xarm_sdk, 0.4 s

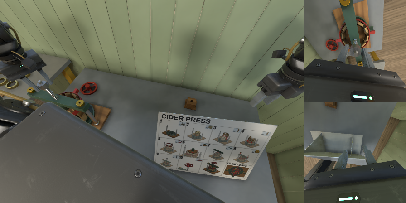R 520 -181 313, 0 -1 -100, 63 -78 0, 46. L 214 577 305, -1 -1 -100, -97 25 1, 39. Base. Camera 113 34 683, 50 27 -82, 47 -88 0
right.set_servo_cartesian([519.5, -181.2, 312.9, 179.7, 0.3, 38.7])
right.set_gripper_position(356)
left.set_servo_cartesian([213.7, 577.5, 304.6, 179.7, -0.6, -104.2])
left.set_gripper_position(302)
base.move(0.0, 0.0, 0.0)

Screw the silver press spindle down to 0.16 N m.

right.set_servo_cartesian([519.6, -181.3, 312.8, 179.7, 0.3, 38.7])
left.set_servo_cartesian([213.5, 577.6, 304.9, 179.8, -0.6, -50.1])
